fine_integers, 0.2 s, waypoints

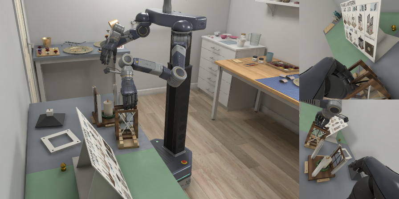R 454 -26 1138, 17 11 -98, 80 56 20, 96, tips 15 -10 124, 21 104 125, 4 104 125, -12 104 122, -27 101 104. L 594 384 1031, 2 3 -100, -42 -91 -4, 0, tips 15 -40 125, 21 -55 125, 4 -55 124, -12 -61 122, -28 -63 110. Base. Camera 1233 1448 1647, -54 -73 -42, -81 59 2
45411,-2551,113807,14039,26865,2758,9600,1480,-991,12369,2094,10355,12497,381,10379,12503,-1248,10440,12176,-2742,10126,10394,59441,38437,103101,-30310,6696,-176,21,1510,-3975,12479,2106,-5504,12471,382,-5488,12379,-1244,-6076,12181,-2787,-6315,10963,0,0,0

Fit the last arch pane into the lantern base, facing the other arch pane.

45414,-2545,113806,14040,26866,2762,9547,1486,-924,12429,2108,10320,12472,382,10382,12499,-1241,10476,12168,-2770,10326,10340,59504,38543,103216,-30436,6723,-157,0,1610,-5385,11986,2109,-4958,12258,439,-4765,11987,-1245,-6069,12183,-2782,-6310,10965,5,15,0
